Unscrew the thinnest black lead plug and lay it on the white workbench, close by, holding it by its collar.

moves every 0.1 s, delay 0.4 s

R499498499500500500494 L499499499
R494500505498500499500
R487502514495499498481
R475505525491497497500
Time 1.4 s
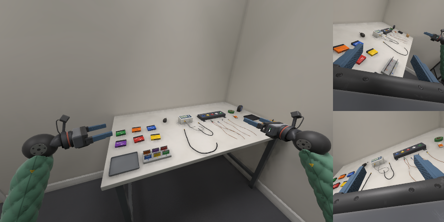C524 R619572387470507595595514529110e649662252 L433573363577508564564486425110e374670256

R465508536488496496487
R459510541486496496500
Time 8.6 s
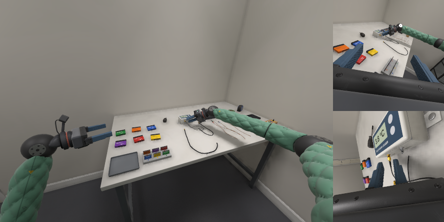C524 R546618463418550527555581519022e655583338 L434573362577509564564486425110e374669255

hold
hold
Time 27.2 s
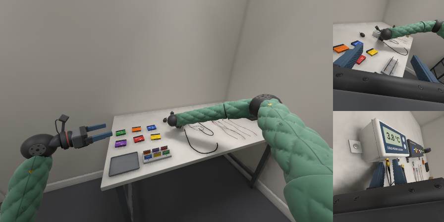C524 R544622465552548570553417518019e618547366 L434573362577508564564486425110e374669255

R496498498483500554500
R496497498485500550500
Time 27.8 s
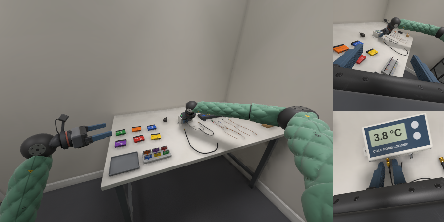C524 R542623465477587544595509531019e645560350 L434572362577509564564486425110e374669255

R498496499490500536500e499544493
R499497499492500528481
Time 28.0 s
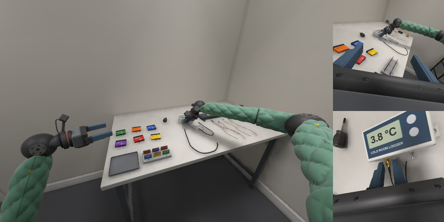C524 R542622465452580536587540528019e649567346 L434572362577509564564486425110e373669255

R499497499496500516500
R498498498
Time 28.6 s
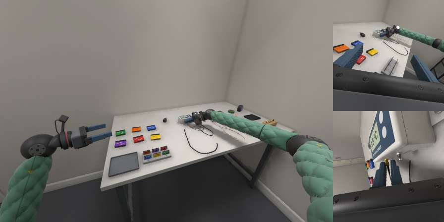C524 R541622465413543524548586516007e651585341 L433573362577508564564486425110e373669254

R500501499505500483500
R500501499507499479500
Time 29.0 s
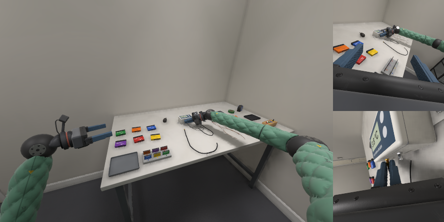C524 R541622465415547525551584517007e651582342 L434573362577508564564486425110e374669255

R500502499510499468500
R500501499510499467500
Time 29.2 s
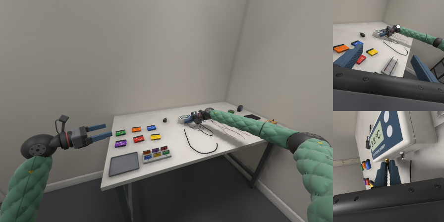C524 R541622465422556527562576520007e651577344 L434573362577508564564486425110e374669255

R500501499510499468500e479474519
R500501499510499468500 Le504502502
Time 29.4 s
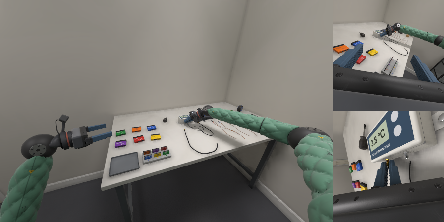C524 R542622465435569531576560525007e650569346 L434573362577508564564486425110e374669255

R501501499510499468500
R501500499510499468500
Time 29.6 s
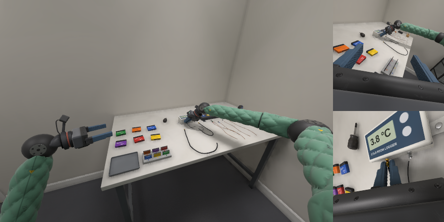C524 R542622465452580537588539529007e647563349 L434573362577508564564486425110e374669255

R501500499510499468500e467484522
R501500499510500467500
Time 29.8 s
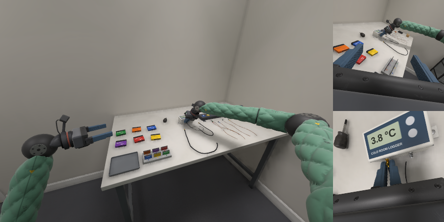C524 R543623465472586544594515531007e644557351 L434573362577508564564486425110e375670255

R501499499509500468500
R501499499509499468500
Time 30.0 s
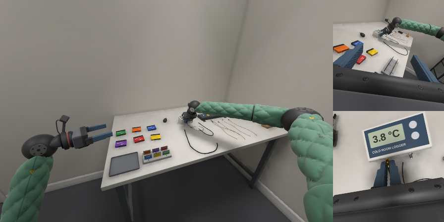C524 R543622465492586550595491531007e639554355 L434573362577508564564486425110e375670255

R501499499509499468500e460493521
R501499498509500470500
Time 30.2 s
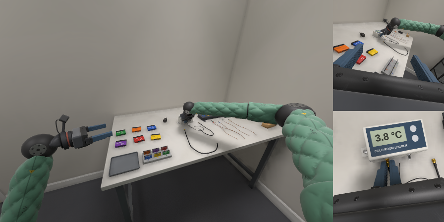C524 R543622465512581557590466529007e633549358 L434573362577508564564486425110e375669255

R501499498507500476500
R501499498504500483500
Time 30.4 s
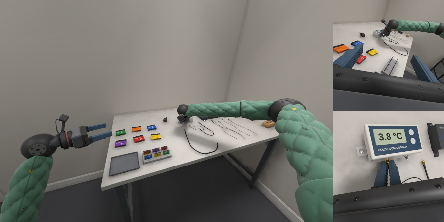C524 R544622465530572563579444525007e626547362 L434573362577508564564486425110e375669255

R501499498501500491500
hold
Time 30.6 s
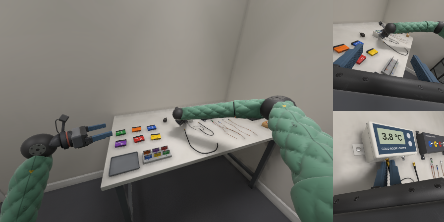C524 R544622465545558568564426521007e619545365 L434573362577508564564486425110e375669255

L501499499
hold
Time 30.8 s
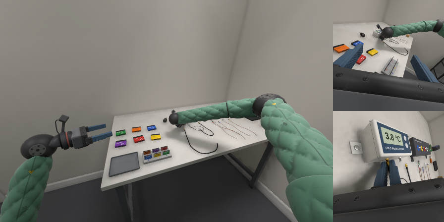C524 R544622465553546571552416516007e615545367 L434573362577508564564486425110e375670254

R500499498500501500512
R500500499
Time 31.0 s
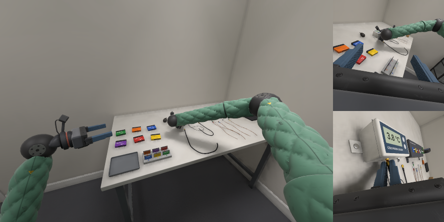C524 R544622465555543572547413516007e614545368 L434573361577508564564486425110e375670254

R500500499498500503500 L500498499
R499500500495500513500e508505497
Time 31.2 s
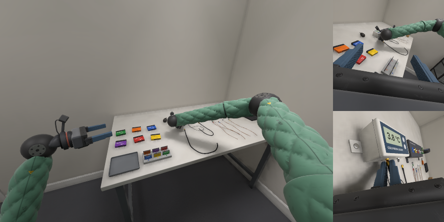C524 R544622465555543572547413516007e614545368 L434573362577508564564486425110e375670255

R499499499491500526500
R499500498487500541500e541514481
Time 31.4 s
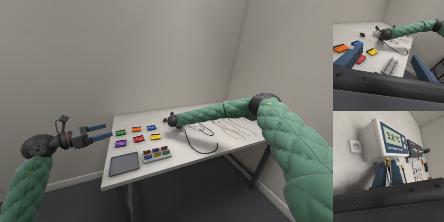C524 R544622465556543571547413515019e613545368 L434573362577508564564486425110e375670255

R499501498483500551500
R498501498482500556500e551526471
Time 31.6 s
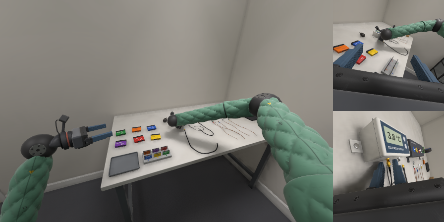C524 R544622465552549570553417518019e616545367 L434573362577508564564486425110e375669255

R497500498482500557500
R496498498484499552500
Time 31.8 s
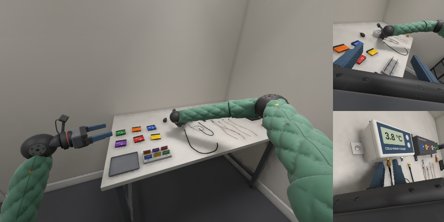C524 R544622465537566565573436524019e625547363 L434573362577508564564486425110e375669255

R497497498485499547500
R496497499486500544500
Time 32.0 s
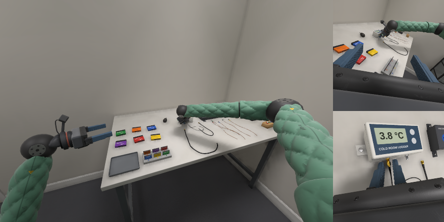C524 R543623465509583555591471530019e635552357 L434573362577508564564486425110e375670255

R497497499487500542500 L498499499
R497497498488500541500
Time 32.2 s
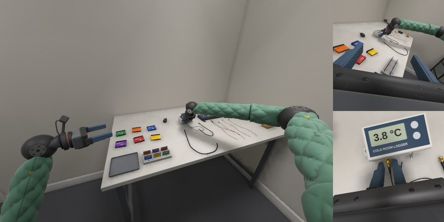C524 R542624465477587544595509531019e643558351 L434574362577509564564486425110e375670254

R499496498489500537500
R499497499490500533481
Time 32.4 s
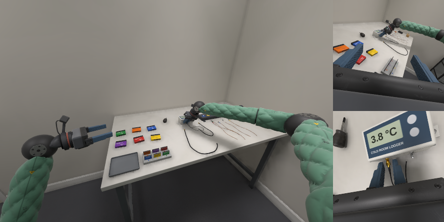C524 R542624465452580536587540528019e648565347 L434574362577509564564486425110e375670254

R498497499494500522500e494531500
R498498499498500511500
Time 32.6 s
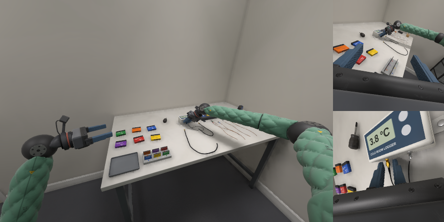C524 R541623465436570531577559525019e649569346 L434574362577509564564486425110e375670254

hold
R500500499 L500498498
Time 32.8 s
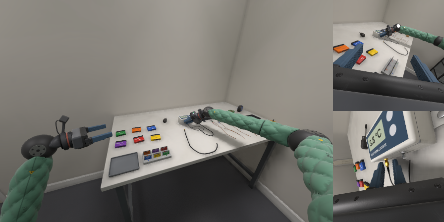C524 R541623465418551525556581518019e651582342 L433574362577509564564486425110e374670254

hold
L500499499
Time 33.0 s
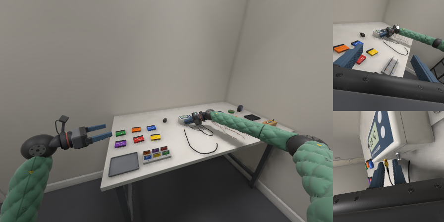C524 R541621465413543524548586516007e651584342 L433573362577509564564486425110e374669255

R500500499501500497500
R500500499502500492500
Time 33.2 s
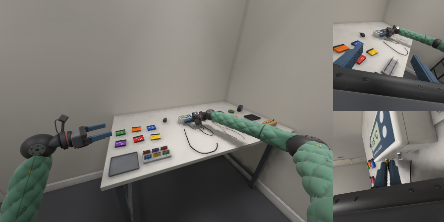C524 R541622465413543524547587516007e651584342 L434573362577508564564486425110e374669255

R500500499504500485500
R500500499506500480500
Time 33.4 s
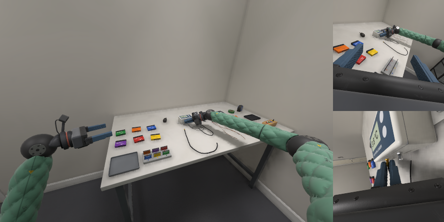C524 R541622465413543524547587516007e651584342 L434573362577509564564486425110e374670255

R500501499508500475500
R500501499510499470500
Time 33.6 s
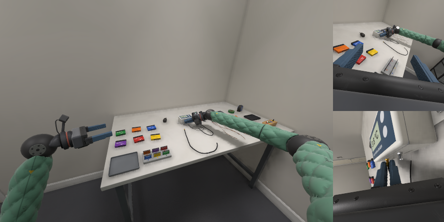C524 R541622465414545525549585517007e651584342 L434573362577509564564486425110e374670255

R500501499511499467500
R500501499511499467500
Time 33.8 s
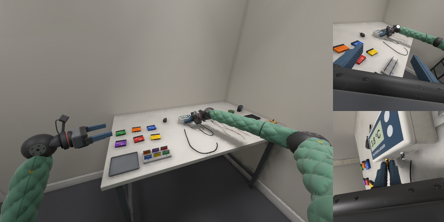C524 R541622465422557527562575520007e651577344 L434573362577508564564486425110e374670255

R501501499510499467500e479471518 L499499499e502500502
R501501499510499466500 Le501500501
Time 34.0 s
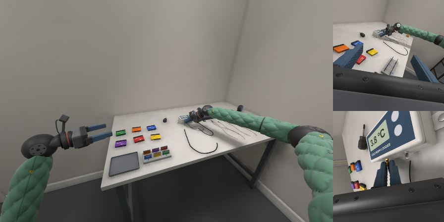C524 R542622465436570532577559525007e650569346 L434573362577508564564486425110e374670255

R501500499510499466500
R501500499510499467500
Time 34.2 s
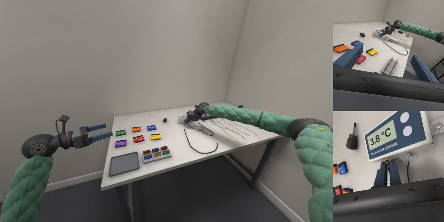C524 R542622465454580538588537529007e648562348 L434573362577508564564486425110e375670256

R501500499510499467500
R501499499511499466500e463484523
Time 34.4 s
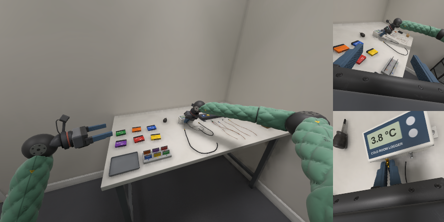C524 R543622465475586544594512531007e644556351 L434573362577508564564486425110e375670255

R501499499510499467500
R501499499510500466500
